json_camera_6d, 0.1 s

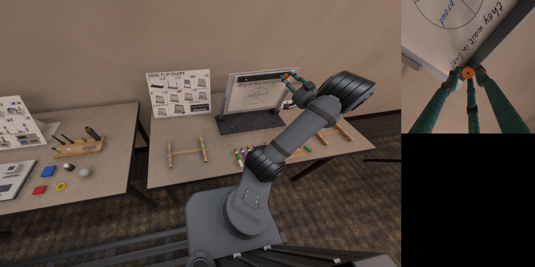R 458 -299 734, -18 -78 60, -98 6 -21, 38. Base. Camera 734, 0 -61 -79
{"arm": {"position": [0.458, -0.299, 0.734], "rotation": [-0.133, 0.625, 0.769, -0.975, 0.056, -0.215], "gripper": 0.038}, "base": [0.000, 0.000, 0.000]}

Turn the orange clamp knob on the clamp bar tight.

{"arm": {"position": [0.458, -0.299, 0.734], "rotation": [-0.132, 0.625, 0.769, -0.975, 0.057, -0.214], "gripper": 0.000}, "base": [0.000, 0.000, 0.000]}
